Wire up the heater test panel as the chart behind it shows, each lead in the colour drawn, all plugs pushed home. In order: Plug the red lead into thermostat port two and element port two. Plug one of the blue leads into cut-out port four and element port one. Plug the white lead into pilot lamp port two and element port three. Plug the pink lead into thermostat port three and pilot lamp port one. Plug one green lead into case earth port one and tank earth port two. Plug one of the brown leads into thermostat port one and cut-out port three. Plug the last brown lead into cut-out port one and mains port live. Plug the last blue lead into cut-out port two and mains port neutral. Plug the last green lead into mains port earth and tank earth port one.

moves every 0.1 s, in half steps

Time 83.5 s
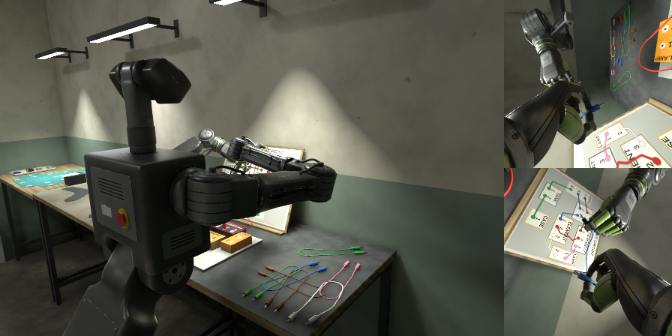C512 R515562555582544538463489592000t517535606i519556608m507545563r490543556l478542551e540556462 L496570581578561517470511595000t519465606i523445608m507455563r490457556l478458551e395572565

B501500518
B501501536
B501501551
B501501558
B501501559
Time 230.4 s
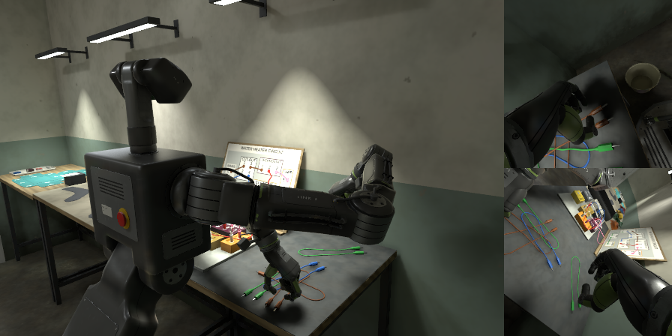C512 R567593501514597522416500554012t517528607i517566608m506544574r490540566l479539559e555561412 L515635457486599507414484548011t517472606i517434608m506457574r490460567l479461560e456585527

L497536500e487530490
L497524500e490526490
L497510500e494514492
hold
hold
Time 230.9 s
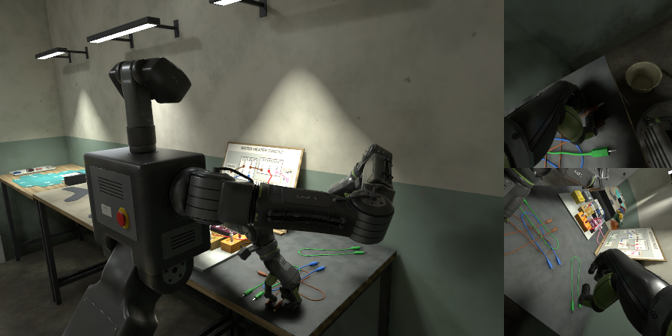C512 R567593501514597522416500554012t517528607i517566608m506544574r490540566l479539559e555561412 L515640456486599507413484547011t517471605i517434608m506457574r490460567l479461560e454590525

hold
L500502500500498497500t500501502
L504496499497498494500
L504498496494500492500
L504500496494500489500t500501501
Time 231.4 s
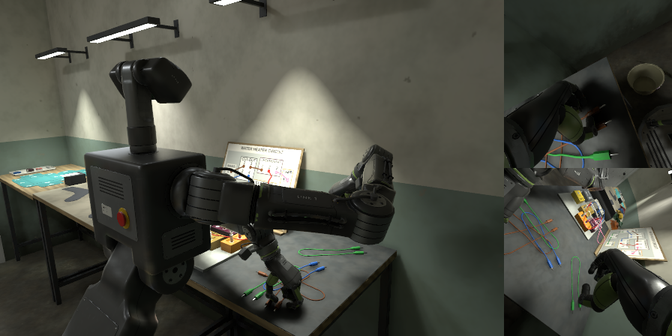C512 R567594501514597522416500554012t517528607i517566608m506544574r490540566l479539559e555561412 L516640456489599505412488547012t517472607i517434608m506457574r490460567l479461560e454591525

L504500496494500489500
L503502497494500489500
L501502499t501500500
hold
L497504500t501494499i501505500
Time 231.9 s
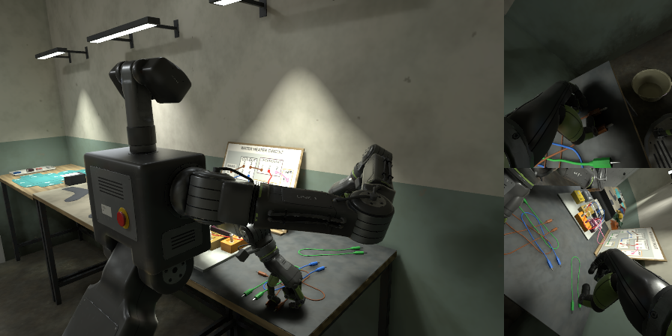C512 R567593501514597522416500554012t517528607i517566608m506544574r490540566l479539559e555561412 L518640455496600502412495547012t517473607i517434608m506457574r490460567l479461560e452592526

hold
Li500505500
Li500505500
Lt500499500i500505500
Lt500498500i501505500
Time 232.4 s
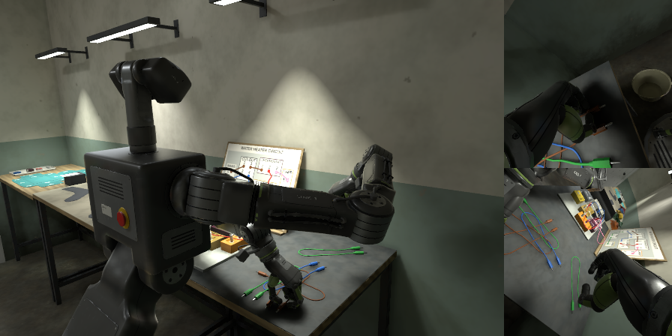C512 R567593501514597522416500554012t517528607i517566608m506544574r490540566l479539559e555561412 L518640455495600502412495547003t518467606i518441608m506457574r490460567l479461560e452592526

Lt500497500i501505500
Lt500501500i501505500
Lt500499499i500501499r500500499
Lt500496498i500503497m500500498r500500497l500500498
Lt501493497i501505496m500500497l501500497
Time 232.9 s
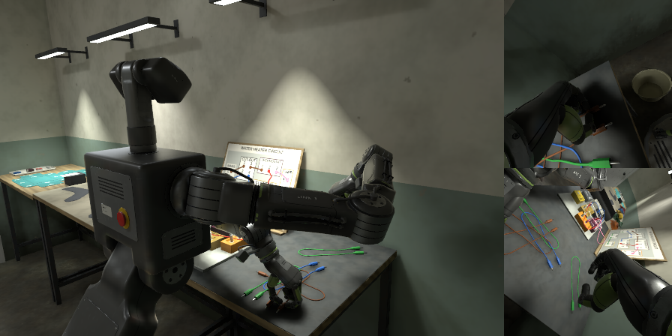C512 R567593501514597522416500554012t517528607i517566608m506544574r490540566l479539559e555561412 L518640455496600502412495547001t517466606i519444608m506457574r490460565l479461559e452593526

Lm500500497r500500497
Lt501495498m500500497r500500497l501499497
L499502499497500497500m500500497r500500497
L500504497497500494500m500500497r500500497l500500498
L501506499497500494500m500500497r500500497l500500498
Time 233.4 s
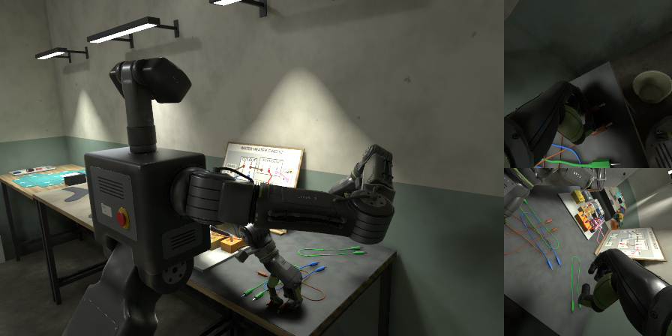C512 R567593501514597522416500554012t517528607i517566608m506544574r490540566l479539559e555561412 L519640455498600501412498547000t518466606i519444608m507457569r490460561l479460555e451593526

L500508500
L499508499500500497500m500500497r500499497l500499498
L497508500
hold
Lm500499498r499499499l500499499
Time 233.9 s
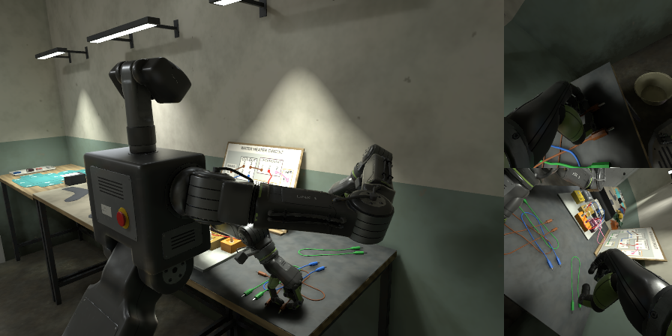C512 R567593501514597522416500554012t517528607i517566608m506544574r490540566l479539559e555561412 L519641454500600500412500547000t518465605i519444608m507457565r490459557l479459552e451594526

hold
L497506500500500500500
L497504500m500499499r500499499
L497500500
Lt500498499i500503498
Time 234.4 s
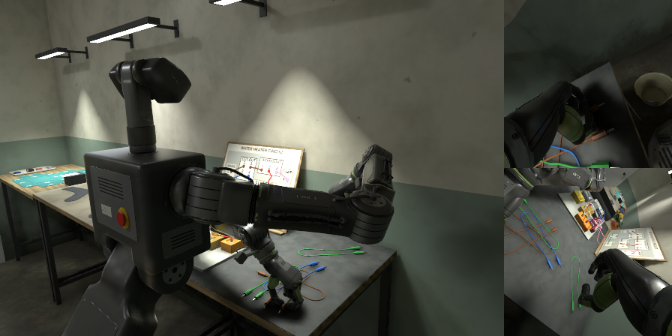C512 R567593501514597522416500554012t517528607i517566608m506544574r490540566l479539559e555561412 L519641454500600500412500547001t518465605i519444608m507455563r490458556l478459551e451594526

L497500500t500500499i500501500m500501501r500501500
Lt500502500i500498500
Lt500505500i500496500
Lt499508501i499490500m500500503r500501502l500501501
Lt499509502m500500506r500501503l500501504
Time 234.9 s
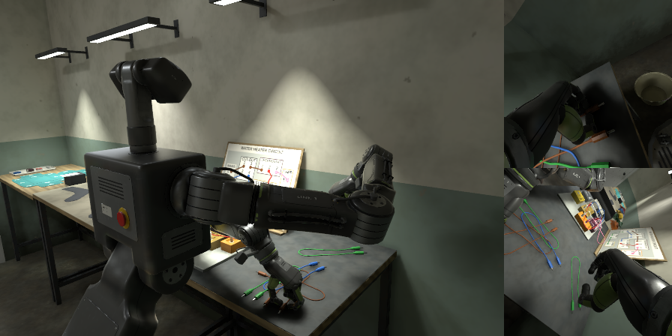C512 R567593501514597522416500554012t517528607i517566608m506544574r490540566l479539559e555561412 L519641455500600500412500547007t518470605i519439608m507456564r490459557l478459552e450594526

L497496500m500500506r500499505l500501503
Lt500501500m500500506r500500506l501501505
Lm500500505l501501504
Lr500501504l501501504
Lt500497500r500500502l500500502
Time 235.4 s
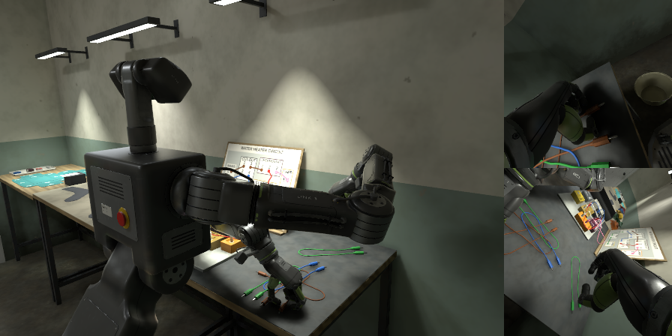C512 R567593501514597522416500554012t517528607i517566608m506544574r490540566l479539559e555561412 L519641455500600500412500547014t518474606i518433608m507456573r490460564l479461558e451594526

Lr500500502
L497498497
L496498496
L494498494t500496500i500505500
hold
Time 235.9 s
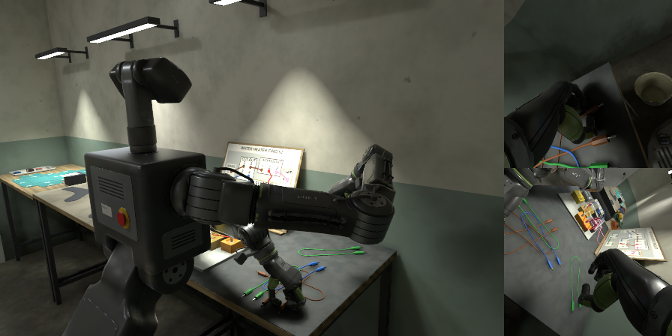C512 R567593501514597522416500554012t517528607i517566608m506544574r490540566l479539559e555561412 L519641454500600500412500547011t518471606i518434608m507456574r490460566l478461559e451594526

Li500505500
Lt500498500i501505500
Lt500498500i501505500
Lt500502500i501505500
Lt500503500i500505500
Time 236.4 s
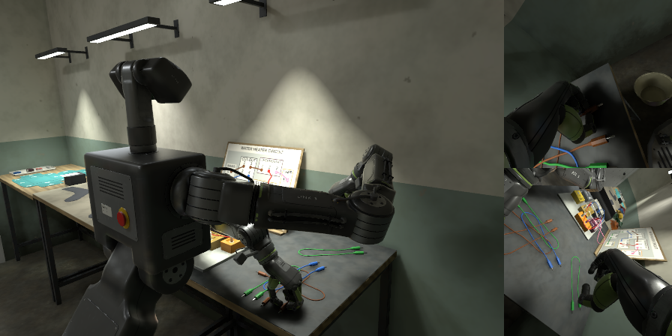C512 R567593501514597522416500554012t517528607i517566608m506544574r490540566l479539559e555561412 L519641454500600500412500547003t518468606i519443608m507456574r490460566l478461559e451594526

Li500505500
Li500505500
Lt500498499i500501499
Lt500495498i500502497m500500498r500500498l501500499
Lt501492497i501504496m500500497r500500497l501500497
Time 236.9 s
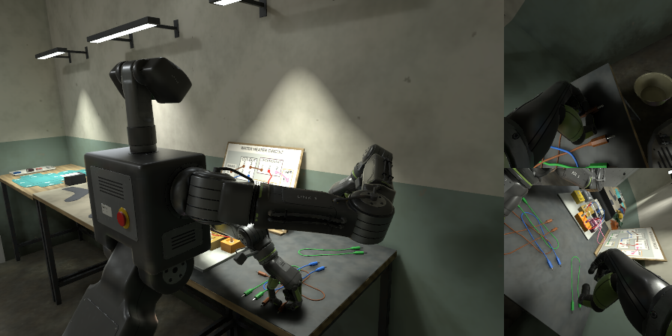C512 R567593501514597522416500554012t517528607i517566608m506544574r490540566l479539559e555561412 L519641454500600500412500547002t518469606i519446608m507456573r490460566l479461559e451594526

L497500500t501494498m500500497
L497502500i501507497m500500497r500500497l501500497
L497504500m500500497r500500497
Li501507497m500500497l500500498
Lm500500497r500500497l500500498
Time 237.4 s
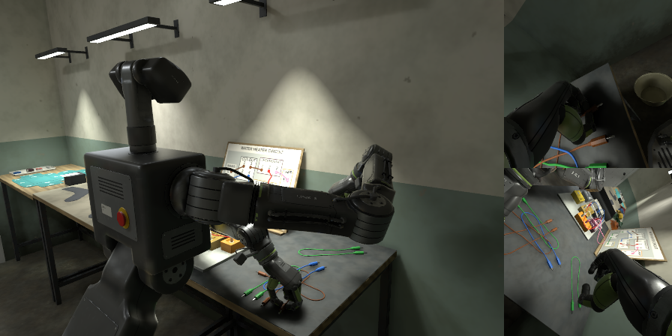C512 R567593501514597522416500554012t517528607i517566608m506544574r490540566l479539559e555561412 L519641454500600500412500547000t518466606i519445608m507456568r490460561l479460555e451594526

hold
Lt499497499m500500497r500499497l500499498
L497494500t500494497i502510494m500500497
L497476500t501491495i503513492
L499454504m500499498r499499499l500499499
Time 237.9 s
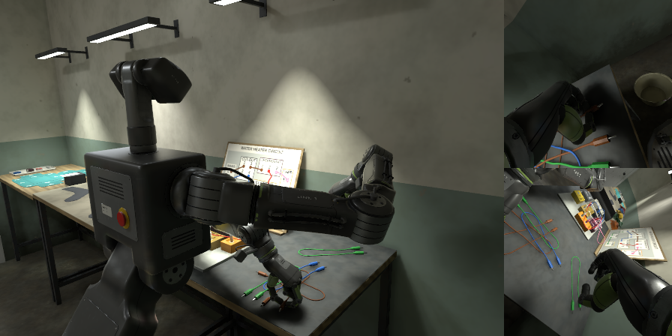C512 R567594501514597522416500554012t517528607i517566608m506544574r490540566l479539559e555561412 L519639454500600500412500547000t518466606i519445608m507456564r490459558l479459552e451594526

L502436513501502499500t500489494i503514491
L507434527506502497500r500499499l500499499
L515436542510504496500
L520440556511506494500e510444535
L523446565513506493500r500499499e509424545
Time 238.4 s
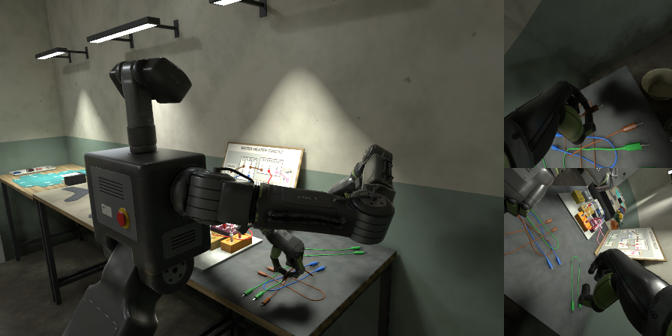C512 R567593501514597522416500554012t517528607i517566608m506544574r490540566l479539559e555561412 L523621465504600507414500550000t518466606i519445608m507455563r490458557l478458551e454583533

L525446569514506491500e505428541
L523448568514506491500e497444534
L525446566511506491500
L525446566513506490500
L522442563514506491500
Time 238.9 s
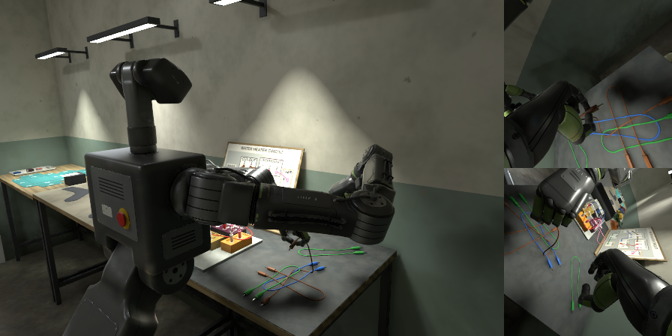C512 R567593501514597522416500554012t517528607i517566608m506544574r490540566l479539559e555562412 L530606484513597519417500555000t518466606i519445608m507455563r490458556l478458551e452567543

L520434556514508491500
L515426545515508490500
L510420532514506489500
L504414518514506489500
L500410508514506489500
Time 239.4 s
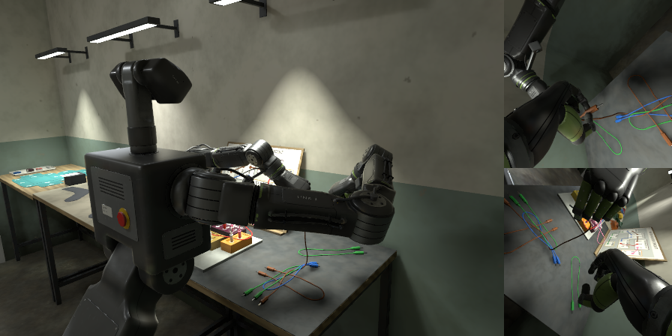C512 R567593501514597522416500554012t517528607i517566608m506544574r490540566l479539559e555562412 L534585494524592531421500561000t517466606i519445608m507455563r490458556l478458551e451554547

Re500502503 L499408501514508489500e504440499
Re500494500 L497410500513508490500e503440494
L497410500513506490500e501442493
L497408500513506490500
L497408500513506490500
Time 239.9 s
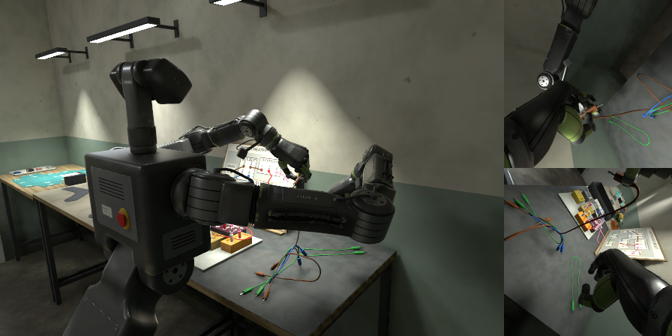C512 R567594501514597522416500554012t517528607i517566608m506544574r490540566l479539559e555561412 L535562494534586539425500566000t517466606i519445608m507455563r490458556l478458551e451538546

L499408499513506487500
L499410499513508487500
L497410500511508489500t501490495r499499500
L497408500511506489500
L496408499513506487500
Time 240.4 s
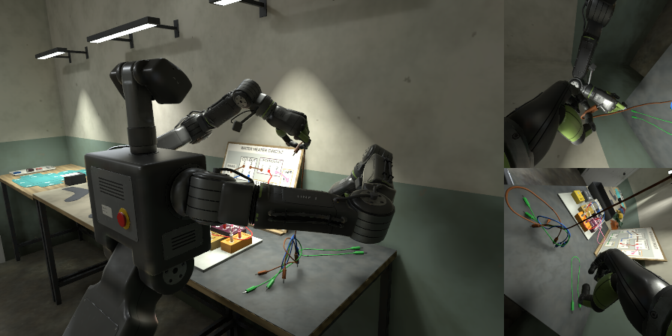C512 R567593501514597522416500554012t517528607i517566608m506544574r490540566l479539559e555561412 L535534495546575547429500571000t518466606i519445609m507455563r490457556l478458551e451525542

L496408499513506487500
L497410500510506487500
L497410500510506487500e491456483
L497408500511508486500e491456480
L496408499511508486500e490458479
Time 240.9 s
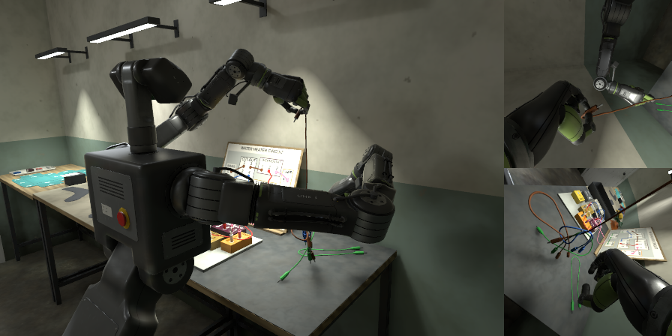C512 R567593501514597522416500554012t517528607i517566608m506544574r490540566l479539559e555561412 L536512495557565550434500575000t518466606i519445609m507455563r490457556l478458551e448513538

L496408499511506486500e490458476
L497408500511506486500e481450473
L497410500510506487500e479450473
L494422500508506489500e477454475
L494442500507504490500e483466480
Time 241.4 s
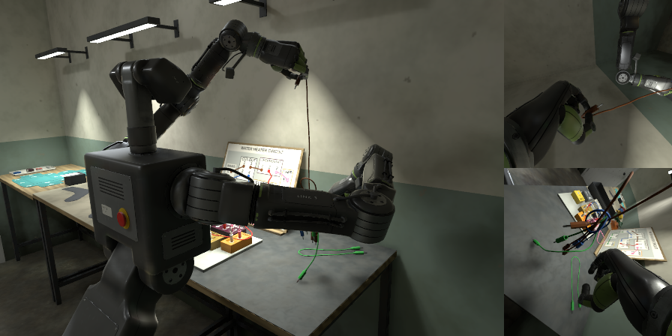C512 R567593501514597522416500554012t517528607i517566608m506544574r490540566l479539559e555561412 L536486494567552552439500579000t518466606i519445609m507455563r490457556l478458551e443500531

L496464501504502493500e493484487
hold
L497496500
hold
hold
